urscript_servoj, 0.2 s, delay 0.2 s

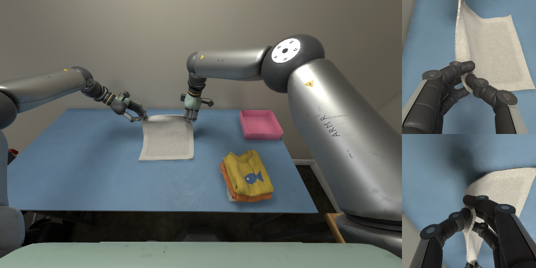R joints 111 -7 -131 56 -47 44 -13, 657 62 129, 0 21 -98, -100 0 0, 2, tips 0 -5 143, 23 1 144, 0 14 148, -23 2 145. L joints 102 43 -126 55 -49 65 113, 656 306 131, 0 -71 -71, -99 10 -10, 0, tips 0 4 142, 23 -1 144, 0 -13 149, -23 -4 144. Torso joints 657. Base. Head 0 49. Camera 135 2 601, 66 0 -75, 0 -100 0
servoj([1.9303, -0.1191, -2.2906, 0.9838, -0.8200, 0.7755, -0.2350]) # right
rq_move(252) # right
set_thumb([0.000, -0.005, 0.143]) # right
set_index([0.023, 0.001, 0.144]) # right
set_middle([0.000, 0.014, 0.148]) # right
set_ring([-0.023, 0.002, 0.145]) # right
servoj([1.7887, 0.7419, -2.1994, 0.9678, -0.8484, 1.1369, 1.9676]) # left
rq_move(255) # left
set_thumb([0.000, 0.004, 0.142]) # left
set_index([0.023, -0.001, 0.144]) # left
set_middle([0.000, -0.013, 0.149]) # left
set_ring([-0.023, -0.004, 0.144]) # left
set_torso([0.657])
set_base([0.000, 0.000, 0.0000])
set_head([0.0017, 0.8493])

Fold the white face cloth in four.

servoj([1.8951, -0.1497, -2.3255, 0.9056, -0.8046, 0.8032, -0.2532]) # right
rq_move(255) # right
set_thumb([0.000, 0.005, 0.137]) # right
set_index([0.023, 0.000, 0.143]) # right
set_middle([0.000, 0.000, 0.143]) # right
set_ring([-0.023, 0.000, 0.144]) # right
servoj([1.7509, 0.6938, -2.2136, 0.8841, -0.8217, 1.1736, 1.9656]) # left
set_thumb([0.000, -0.005, 0.138]) # left
set_middle([0.000, 0.000, 0.143]) # left
set_ring([-0.023, -0.002, 0.143]) # left
set_base([0.000, 0.000, 0.0001])
set_head([0.0046, 0.8503])
